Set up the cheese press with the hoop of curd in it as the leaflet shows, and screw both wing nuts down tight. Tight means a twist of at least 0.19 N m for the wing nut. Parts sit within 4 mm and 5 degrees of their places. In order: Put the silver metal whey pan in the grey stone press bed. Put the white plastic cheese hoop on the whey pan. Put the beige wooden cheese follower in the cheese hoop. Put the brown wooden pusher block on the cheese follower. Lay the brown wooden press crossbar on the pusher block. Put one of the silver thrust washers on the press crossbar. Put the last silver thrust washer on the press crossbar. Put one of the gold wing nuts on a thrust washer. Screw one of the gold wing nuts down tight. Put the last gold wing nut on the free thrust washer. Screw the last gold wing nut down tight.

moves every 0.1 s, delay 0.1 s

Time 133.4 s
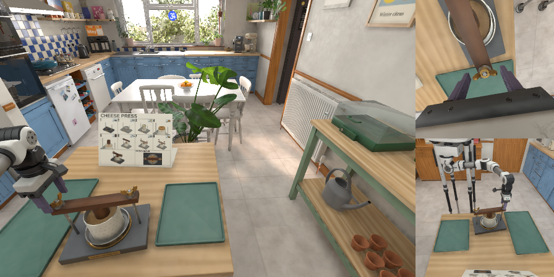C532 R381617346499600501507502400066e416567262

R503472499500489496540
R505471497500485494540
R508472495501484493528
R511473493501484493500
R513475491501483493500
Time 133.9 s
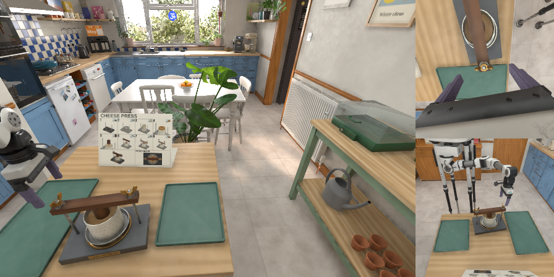C532 R383604345508600503528501404110e417562261

R515476490502483493500
R516478489503484493500
R514482490503487495500
R511487492502490496500
R506493496
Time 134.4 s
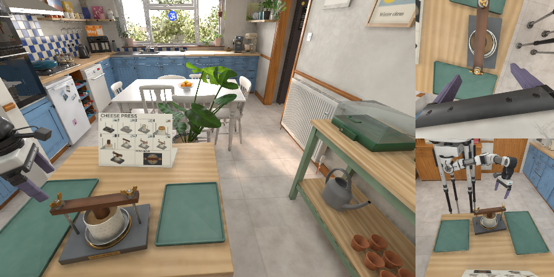C532 R391593340516598511553501415110e416558252

R502498499500498499500
hold
R500500500
hold
hold
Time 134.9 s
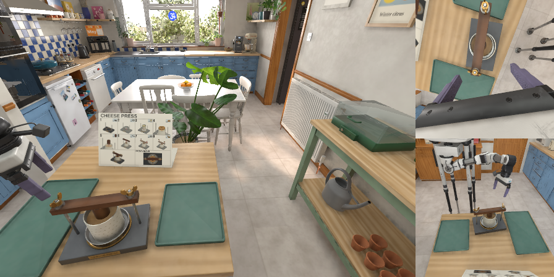C532 R392592339517598512556500417110e416558251

hold
hold
hold
hold
hold
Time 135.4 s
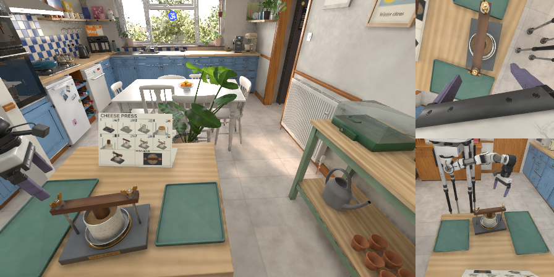C532 R392591339517598512556500417110e416558252

done
